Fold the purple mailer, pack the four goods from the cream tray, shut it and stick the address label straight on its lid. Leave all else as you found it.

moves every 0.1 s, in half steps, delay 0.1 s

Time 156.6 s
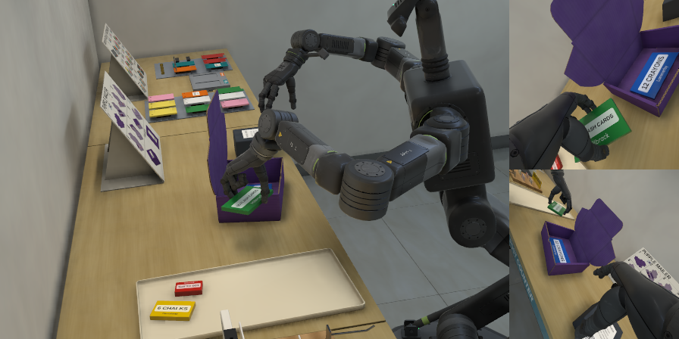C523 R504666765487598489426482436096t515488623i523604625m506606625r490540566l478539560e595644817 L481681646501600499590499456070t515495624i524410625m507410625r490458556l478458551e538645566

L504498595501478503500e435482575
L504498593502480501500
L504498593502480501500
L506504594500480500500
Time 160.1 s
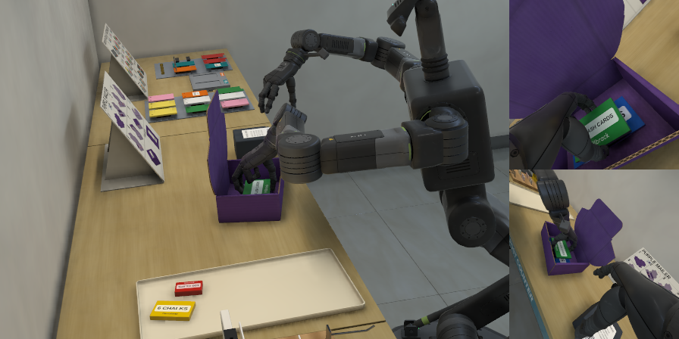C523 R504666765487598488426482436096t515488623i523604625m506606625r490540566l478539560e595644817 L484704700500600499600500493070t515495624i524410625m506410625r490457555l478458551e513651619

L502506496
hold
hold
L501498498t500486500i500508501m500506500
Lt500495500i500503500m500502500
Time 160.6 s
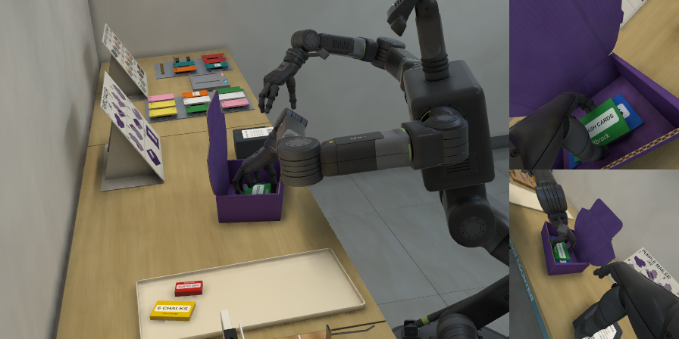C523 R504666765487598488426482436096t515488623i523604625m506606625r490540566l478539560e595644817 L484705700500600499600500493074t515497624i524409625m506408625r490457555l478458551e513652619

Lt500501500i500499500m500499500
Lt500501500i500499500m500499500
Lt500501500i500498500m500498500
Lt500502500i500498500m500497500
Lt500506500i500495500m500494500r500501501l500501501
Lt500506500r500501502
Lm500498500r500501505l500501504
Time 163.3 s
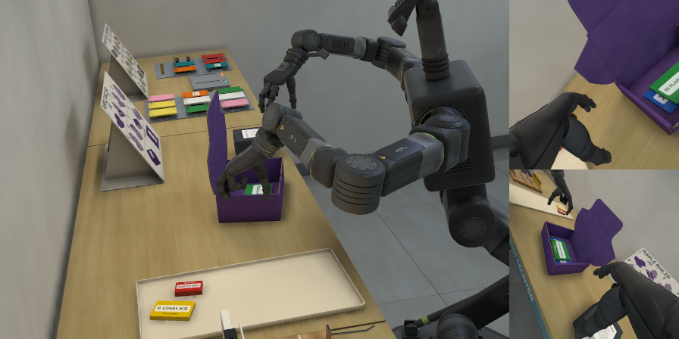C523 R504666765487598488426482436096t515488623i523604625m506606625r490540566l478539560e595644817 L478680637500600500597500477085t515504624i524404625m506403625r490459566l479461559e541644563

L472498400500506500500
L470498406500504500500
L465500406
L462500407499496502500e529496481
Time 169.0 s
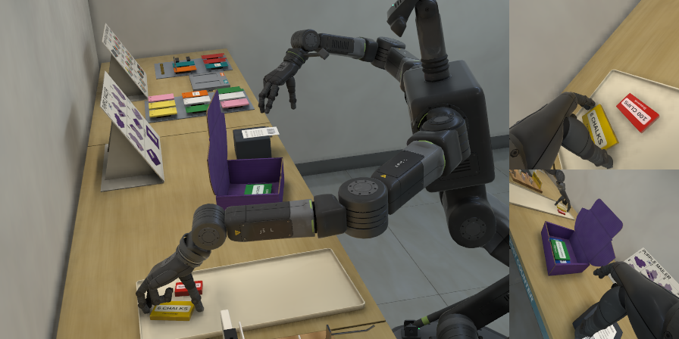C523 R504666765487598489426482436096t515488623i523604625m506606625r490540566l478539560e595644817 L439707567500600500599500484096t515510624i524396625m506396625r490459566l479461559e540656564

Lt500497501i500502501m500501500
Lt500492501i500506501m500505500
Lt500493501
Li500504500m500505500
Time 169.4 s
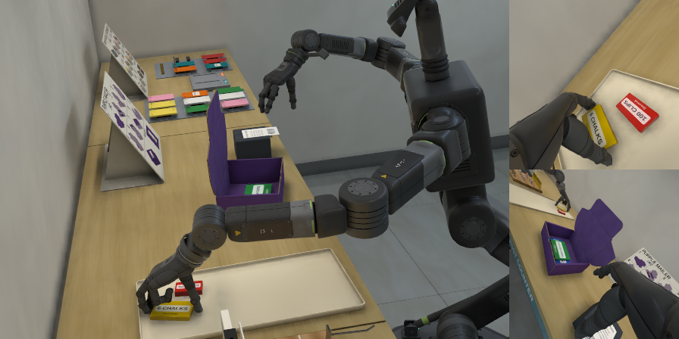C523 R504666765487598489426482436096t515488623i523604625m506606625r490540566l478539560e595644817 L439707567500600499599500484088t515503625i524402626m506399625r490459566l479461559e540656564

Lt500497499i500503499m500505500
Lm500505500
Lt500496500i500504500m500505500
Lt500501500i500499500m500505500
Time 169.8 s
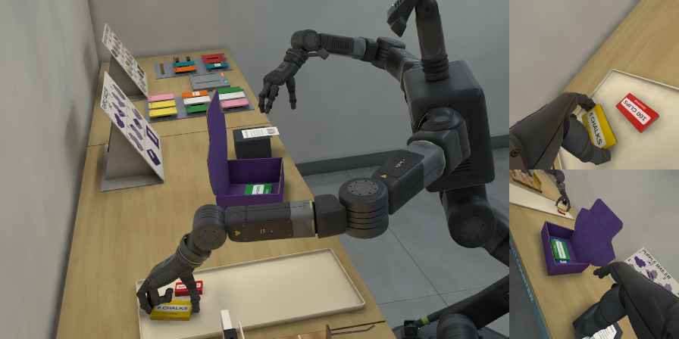C523 R504666765487598489426482436096t515488623i523604625m506606625r490540566l478539560e595644817 L439707567500600499599500484083t515502624i524404625m506404625r490459566l479461559e540656564

Lt500495500i500502500m500501500
Lt501488501i499505501m500503500r500500499l500500499
Lt501480501i499509501m500506500r500500497l500500497
Lt501479501i499511501m500509500l501500497
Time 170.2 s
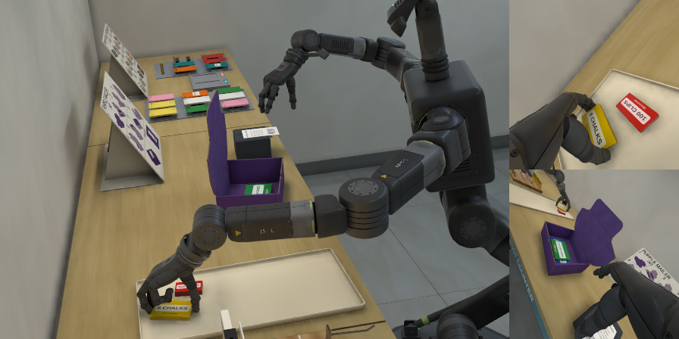C523 R504666765487598489426482436096t515488623i523604625m506606625r490540566l478539560e595644817 L439707567500600499599500484080t515499624i524404625m506404625r490459564l479461557e540656564

Lm500510500r500500497
L502480501r500500497l501499497
L502458501
L502444501t500480500r500500497e499474497
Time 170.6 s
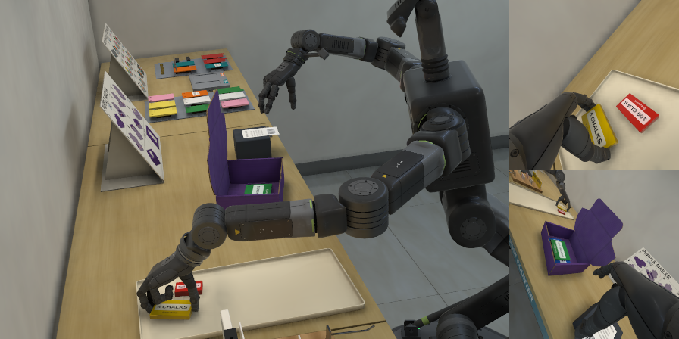C523 R504666765487598489426483436096t515488623i523604625m506606625r490540566l478539560e595644817 L439704567500600500599500484080t515500624i524405625m506405625r491460561l479460555e540655564

L504446502500502500500r499500497l500500498
L512454512
L519458525500504500500
L532462540500504500500r500499498l500499499
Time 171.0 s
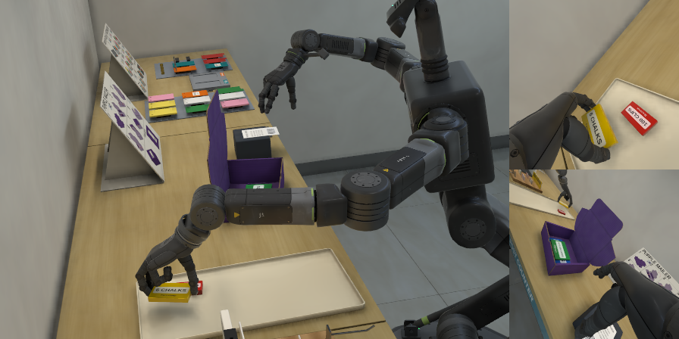C523 R504666765487598489426482435096t515488623i523604625m506606625r490540566l478539560e595644817 L441695569500600499599500483080t514500624i524405625m506405625r490460558l479460553e542651562

L540460555500506500500
L550462568500506500500
L554464577500506500500r500499499l500499499
L561468587
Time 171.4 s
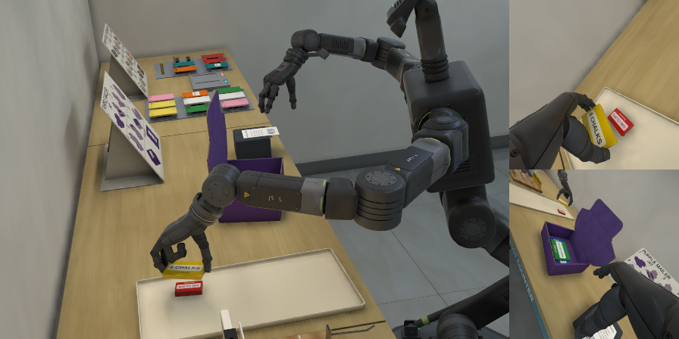C523 R504666765487598489426482436096t515488623i523604625m506606625r490540566l478539560e595644817 L450688582500600499598500479080t514500624i524405625m506405625r490459557l478459552e548649557

L565470595501504498500e522486486
L565474600501506498500r500498499e519486489
L564474603
L563482605501506498500
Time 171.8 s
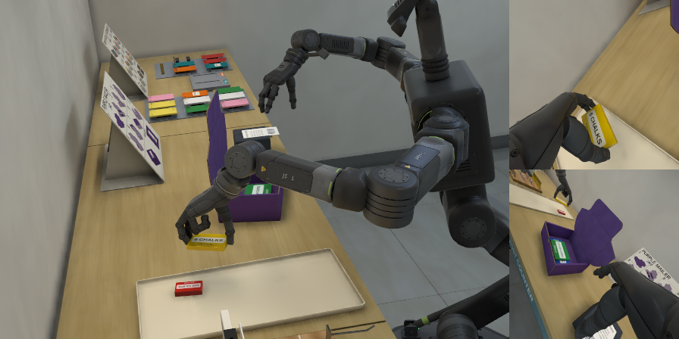C523 R504666765487598489426483436096t515488623i523604625m506606625r490540566l478539560e595644817 L464682604500600499597500476080t514500624i524405625m506405625r490457556l478458551e552646555

L557482603
L553488598500506500500
L546490593
L541494590501500498500e466490524
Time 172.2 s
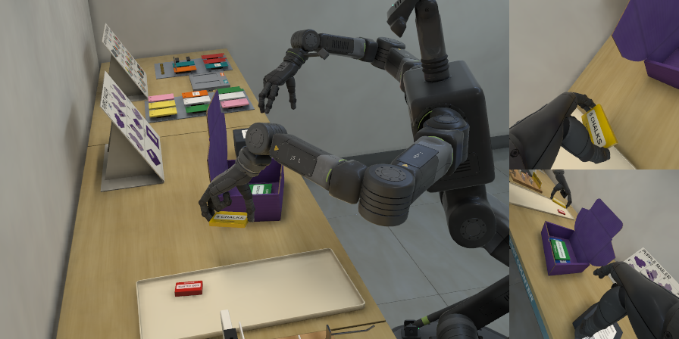C523 R504666765487598489426482436096t515488623i523604625m506606625r490540566l478539560e595644817 L474680623500600499596500473080t514500624i524405625m506405625r490457556l478458551e549646557

L534496591503496499500e459488531
L529498592500494500500
L525498592500492500500
L522496593500492500500
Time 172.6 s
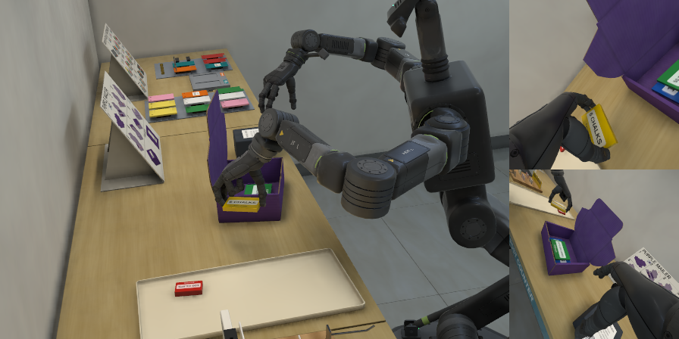C523 R504666765487598489426482436096t515488623i523604625m506606625r490540566l478539560e595644817 L479680642500600499598500478080t514500624i524405625m506405625r490457556l478458551e539644564

L521498592500492500500
L518498593500492500500e440488569
L513500593500492500500e443484577
L512500592500494500500
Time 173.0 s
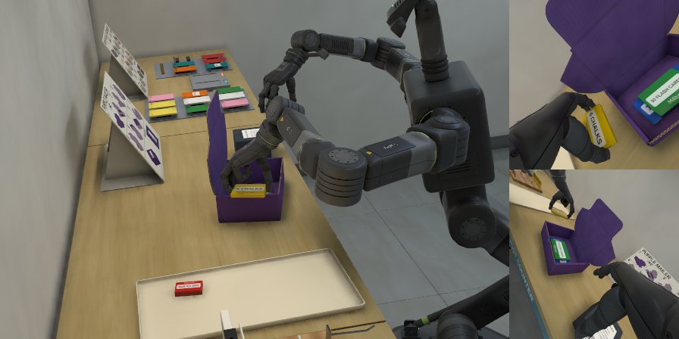C523 R504666765487598489426482436096t515488623i523604625m506606625r490540566l478539560e595644817 L482680660500600499599500483080t514500624i524405625m506405625r490457556l478458551e528642578

L512500592502494501500
L510504591502494501500
L507502592500494500500
L506504594500494500500e464490598
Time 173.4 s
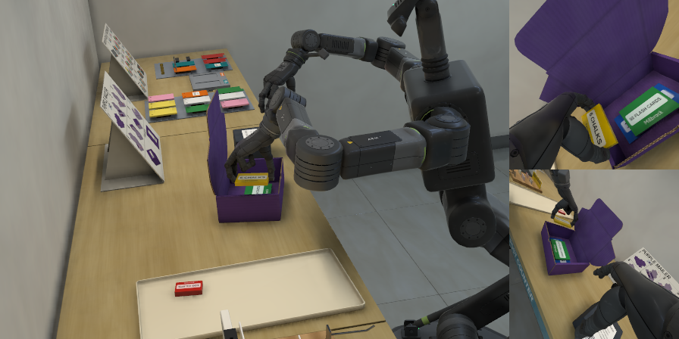C523 R504666765487598489426482436096t515488623i523604625m506606625r490540566l478539560e595644817 L483681679501600499599499487080t514500624i524405625m506405625r490457556l478458551e518641595

L504504593500492500500
L501504587502492501500
L499502577502494501500
L499502557
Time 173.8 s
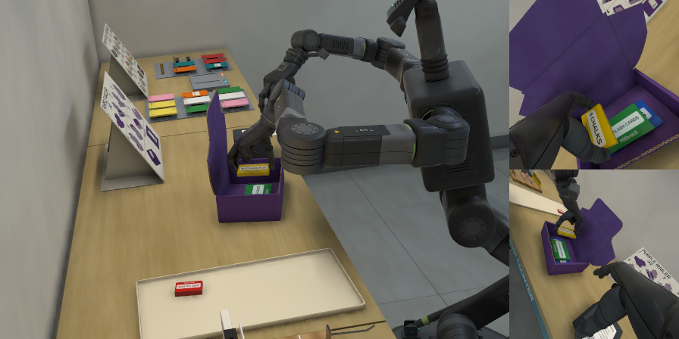C523 R504666765487598488426482436096t515488623i523604625m506606625r490540566l478539560e595644817 L483683695500600500600499492080t514500624i524405625m506405625r490457556l478458551e514640613

L502500538499498502500
L500500518
hold
L501498498502500501500
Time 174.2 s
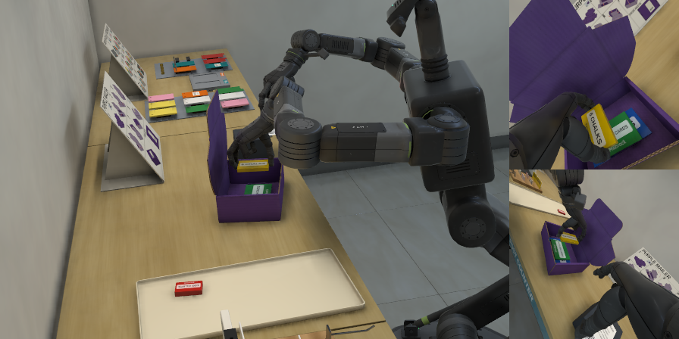C523 R504666765487598488426482436096t515488623i523604625m506606625r490540566l478539560e595644817 L483683700500600499600500493080t514500624i524405625m506405625r490457556l478458551e513640619

hold
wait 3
L502496496
hold
hold
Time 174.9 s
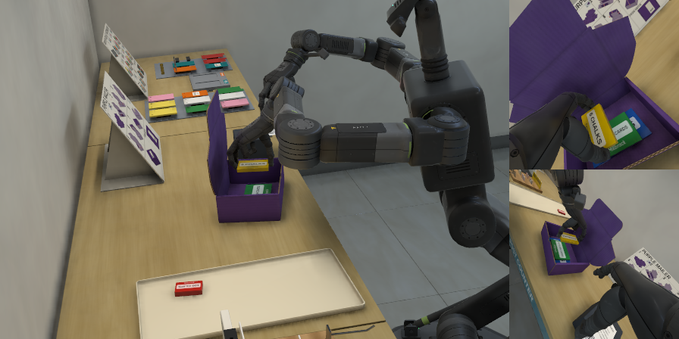C523 R504666765487598488426482436096t515488623i523604625m506606625r490540566l478539560e595644817 L483683700500600500600500493080t514500624i524405625m506405625r490457556l478458551e513641619

hold
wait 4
L502526496
L502552496e498524499
L502570496e498532499
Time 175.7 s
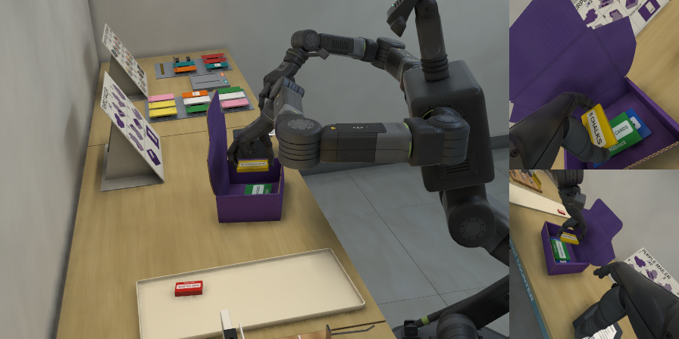C523 R504666765487598488426482436096t515488623i523604625m506606625r490540566l478539560e595644817 L483686700500600500600500493080t514500624i524405625m506405625r490457556l478458551e513643618

L502566496
L504554497
L504540497
L501524498
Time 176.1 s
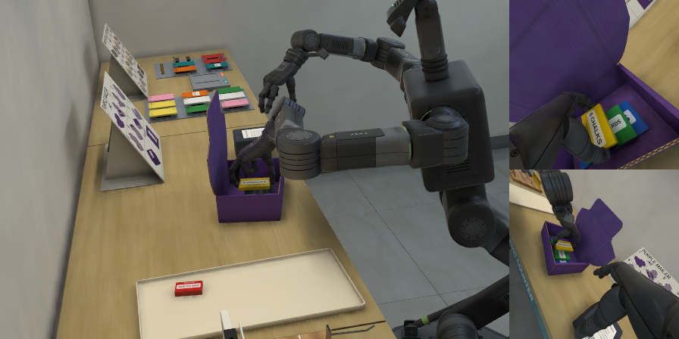C523 R504666765487598488426482436096t515488623i523604625m506606625r490540566l478539560e595644817 L483698700500600499600500493080t514500624i524405625m506405625r490457556l478458551e513649618

L501516498
L501506498
hold
hold
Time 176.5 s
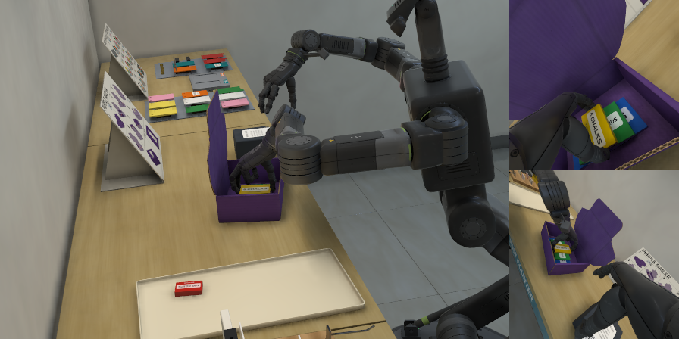C523 R504666765487598488426482436096t515488623i523604625m506606625r490540566l478539560e595644817 L483702700500600500600500493080t514500624i524405625m506405625r490457556l478458551e513650618

Lt501483500i500510501m499508500
Lt500492500i500504500m500504500
Lt500501500i500499500m500499500
hold
Lt500501500i500498500m500498500
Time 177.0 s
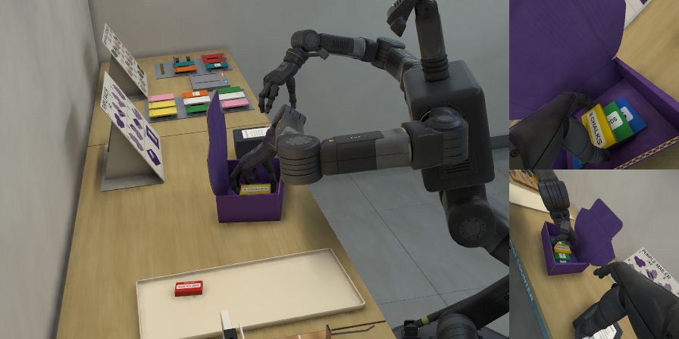C523 R504666765487598488426482436096t515488623i523604625m506606625r490540566l478539560e595644817 L483702700500600500600500493084t514502624i524403625m506403625r490457556l478458551e513650618

Lt500501500i500498500m500498500
Lt500503500i500496500m500496500
Lt500506500i500495500m500495500r500502504l500500503
Lt501505500l500501503
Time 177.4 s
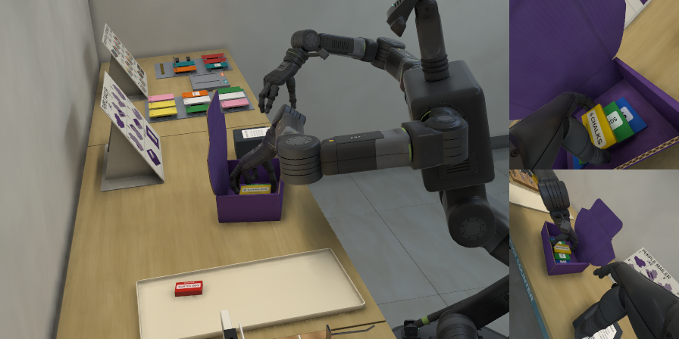C523 R504666765487598488426482436096t515488623i523604625m506606625r490540566l478539560e595644817 L483702700500600500600500493091t514505624i524399625m506400625r490457556l478459551e513650618

Lr500502507l501502506
Lr500501504l500501503
L503480499r500500504l500500503
L501454498r500500502l500500502
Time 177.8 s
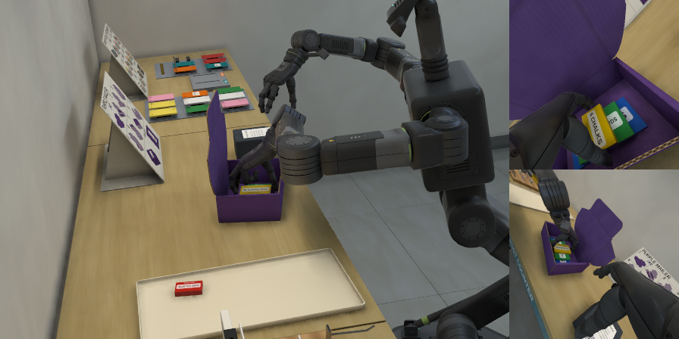C523 R504666765487598488426482436096t515488623i523604625m506606625r490540566l478539560e595644817 L483700700500600500600500493096t515508624i524397625m506398625r490459563l478460557e513650618

L502424487r500500502e502456492
L500406471r500500502
L499418451l500500501
L499448433501502498500r500501501
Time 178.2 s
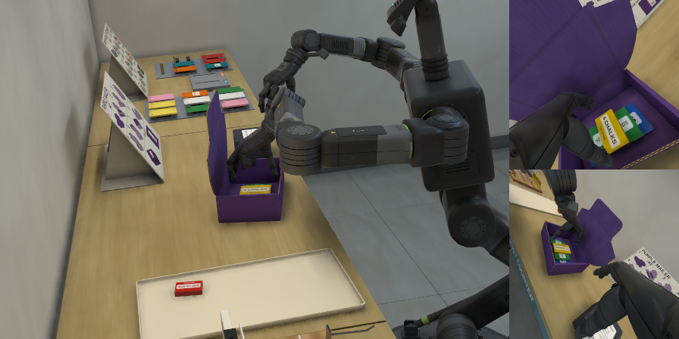C523 R504666765487598488426482436096t515488623i523604625m506606625r490540566l478539560e595644817 L483685695499600500600501493096t515508624i524397625m506398625r490459565l478460558e514641614

L498474415499504497500
L497482399500506500500l501501501e526494404
L499486386500506500500e536496391
L500490380500506500500e546500389
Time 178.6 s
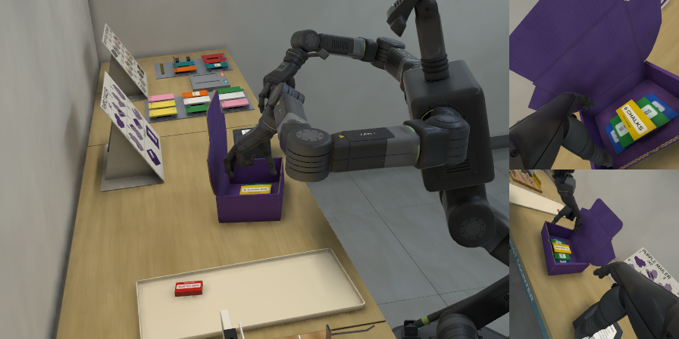C523 R504666765487598488426482436096t515488623i523604625m506606625r490540566l478539560e595644817 L482681673500600500599500489096t515508624i524397625m506398625r490460566l479461560e519640595

L498492379500506500500
L496494378500506500500
L492498381498506499500
L488498386500506500500
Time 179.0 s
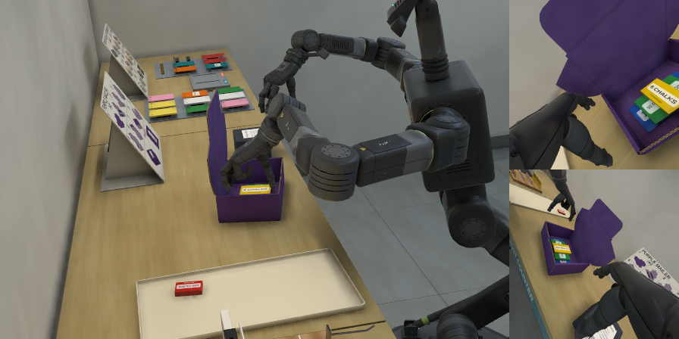C523 R504666765487598488426482436096t515488623i523604625m506606625r490540566l478539560e595644817 L481680650500600499599500485096t515508624i524397625m506398625r490460566l479461560e531643574

L482498389500506500500
L477498390500506500500e565506438
L471498393e560502449
L469498399500502500500
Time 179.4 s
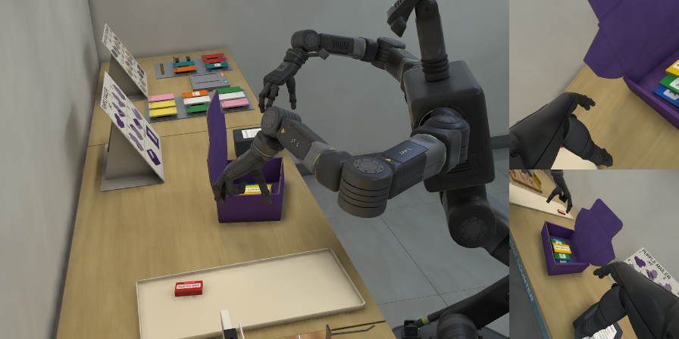C523 R504666765487598488426482436096t515488623i523604625m506606625r490540566l478539560e595644817 L476681631500600500598500481096t515508624i524397625m506398625r490460566l479461560e544644561

L462498402500498500500
L457500404500492500500
L449500407500486500500
L444504409500484500500
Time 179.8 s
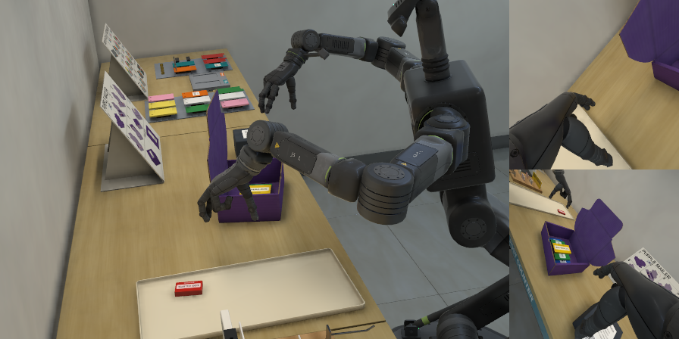C523 R504666765487598489426482436096t515488623i523604625m506606625r490540566l478539560e595644817 L468681612500600500599500486096t515508624i524397625m506398625r490460566l479461560e550646556

L439506413499484502500
L434506415499484502500e484498510
L434504424499484502500e481496513
L436504434499486502500e474496518
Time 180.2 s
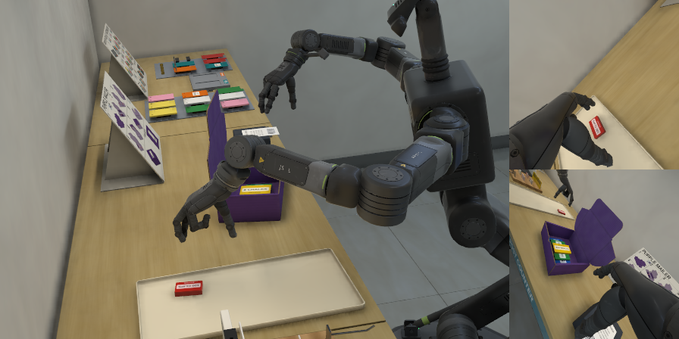C523 R504666765487598489426482436096t515488623i523604625m506606625r490540566l478539560e595644817 L453683593501600500600499498096t515508624i524397625m506398625r490460566l479461560e548646558

L448504451499488502500
L464502469
L483500485
L496498494
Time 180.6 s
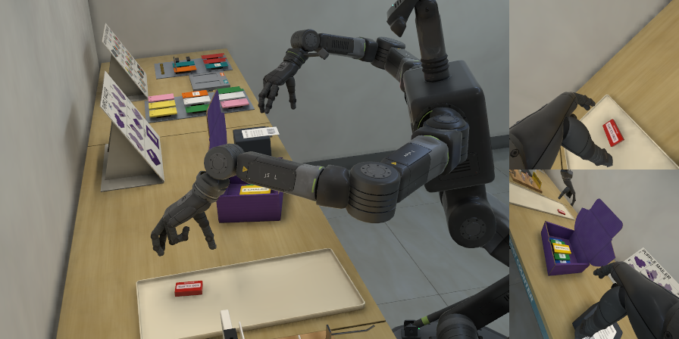C523 R504666765487598489426482436096t515488623i523604625m506606625r490540566l478539560e595644817 L446683587500600500600500502096t515508624i524397625m506398625r490460566l479461560e544646560

hold
L503498499500498500500
L502498501
hold
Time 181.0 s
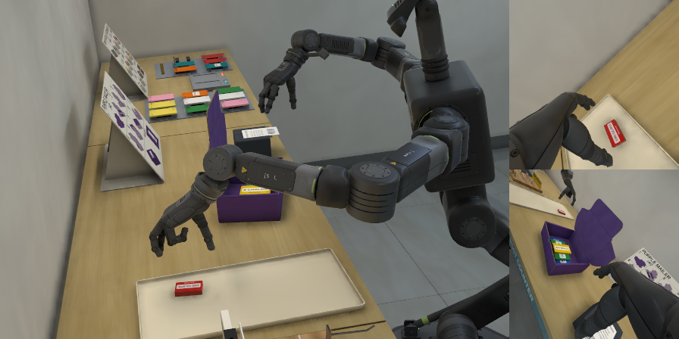C523 R504666765487598489426482436096t515488623i523604625m506606625r490540566l478539560e595644817 L446683587500600500600500502096t515508624i524397625m506398625r490460566l479461560e544646561

hold
hold
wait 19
L498534499t500494500i500506500m500505500
L495570497
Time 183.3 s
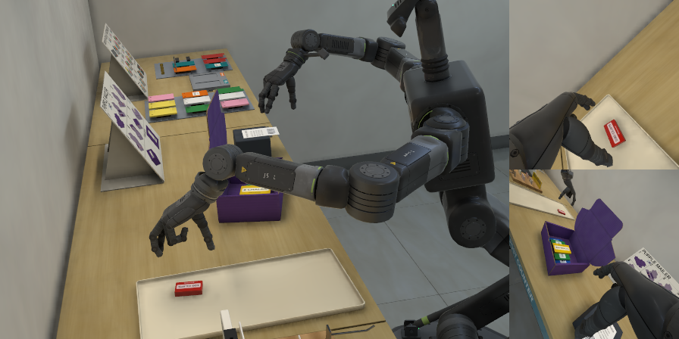C523 R504666765487598489426482436096t515488623i523604625m506606625r490540566l478539560e595644817 L446688587500600500600500502089t515505624i524401625m506400625r490460566l479461560e544647561

L495586496t500494500i500505500m500505500
L497572496t500496500i500504500m500505500
L501558498t500495501m500503501
L502546501t500485501i500508501m500507500r500499498l500499498
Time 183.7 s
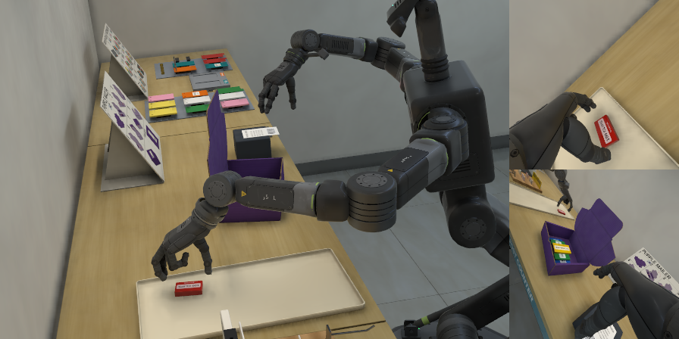C523 R504666765487598489426482435096t515488623i523604625m506606625r490540566l478539560e595644817 L445702587501600500600500502078t515498625i524406625m506405626r490460566l479461560e544652561

L502536501t500497500i500502500m500501500r499500500l500499500
L502528501t500503500i500499500m500501500r500500501l500500501
L502514501t500508499l500501501
L502504501
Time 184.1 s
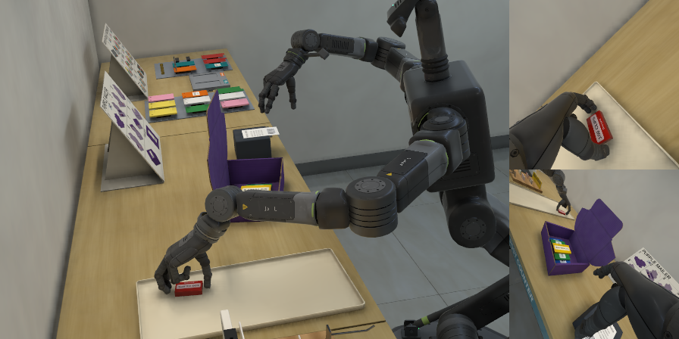C523 R504666765487598489426482436096t515488623i523604625m506606625r490540566l478539560e595644817 L445707587500600500600500503076t515498625i524407626m506407625r490460566l479461560e544654561

hold
L503498499500502500500
hold
hold
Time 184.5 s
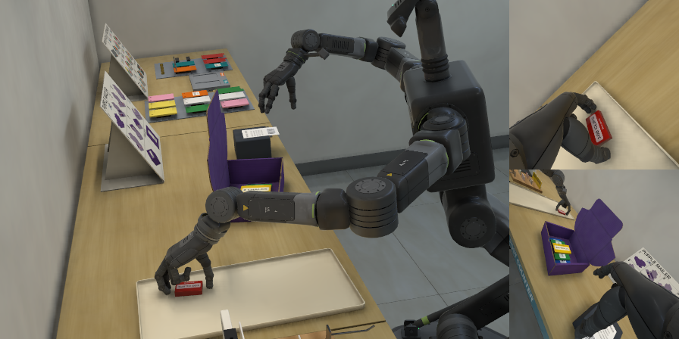C523 R504666765487598489426482436096t515488623i523604625m506606625r490540566l478539560e595644817 L445707587500600500600500502078t515499624i524407626m506407626r490460566l479461560e544654561

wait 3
L502500501m501500499
hold
hold
L501498503
hold
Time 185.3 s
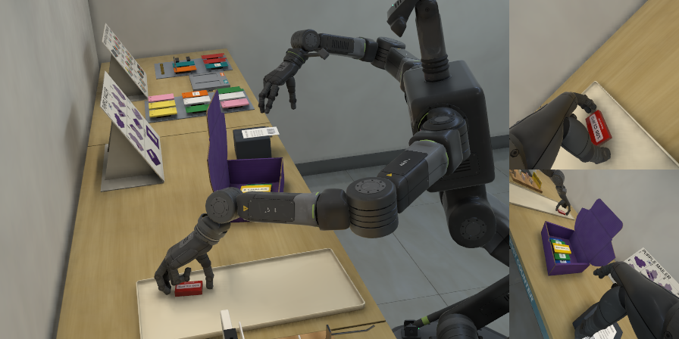C523 R504666765487598489426482436096t515488623i523604625m506606625r490540566l478539560e595644817 L445707587500600500600500502078t515499624i524407626m507407624r490460566l479461560e544654561

Lm500499501
Lt500495500i500503500m500504501
Lt500494500i500504500m500505501
Lt500494500i500504500
Lt500494500i500505500m500505500
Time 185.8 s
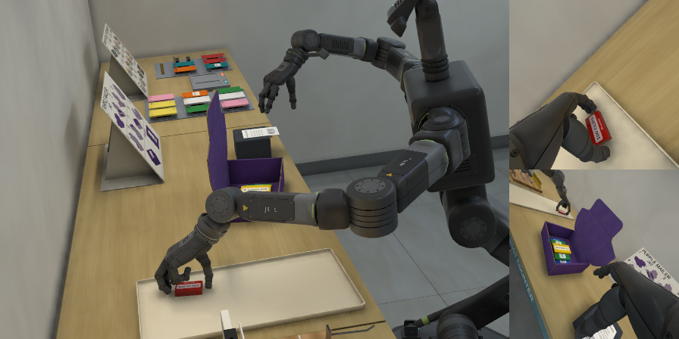C523 R504666765487598489426482436096t515488623i523604625m506606625r490540566l478539560e595644817 L445707587500600500600500502069t515494624i524410625m507410625r490460566l479461560e544654561

Lt500495500i500505500m500505500
Lt499495500i500505500m500505500
Lt499495500i500505500m500505500
Li500505500m500505500
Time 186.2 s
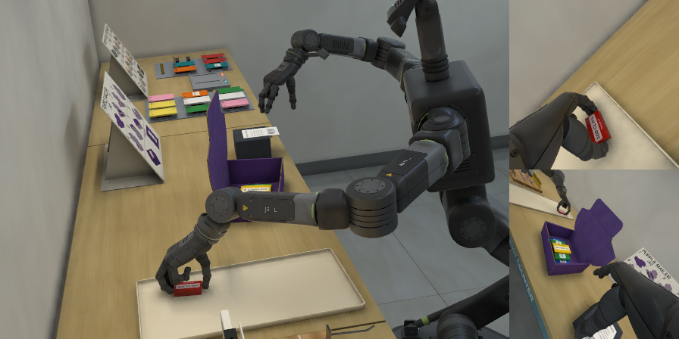C523 R504666765487598489426482436096t515488623i523604625m506606625r490540566l478539560e595644817 L445707587500600500600500502059t515489624i524416625m507415625r490460566l479461560e544654561

Lt500501500i500499500m500505500
Lt501498500i500501500m500501500
Lt501490500i499504500m499503500r500500498l500499499
Lt501483499i499508500m499506499r500500497l501500497
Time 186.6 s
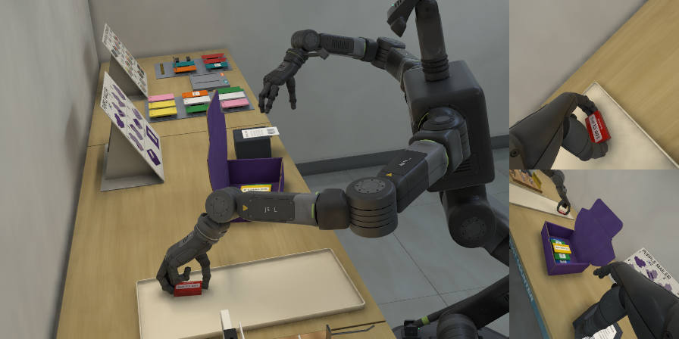C523 R504666765487598489426482436096t515488623i523604625m506606625r490540566l478539560e595644817 L445707587500600500600500502057t515489624i524417626m507417625r490460566l479461559e544654561

L503492499t501481498i499509499m499508499
L503472499i500510499m500509498r500500497l501499497e501484498
L500450500r500500497l501500497
L502442501500502500500
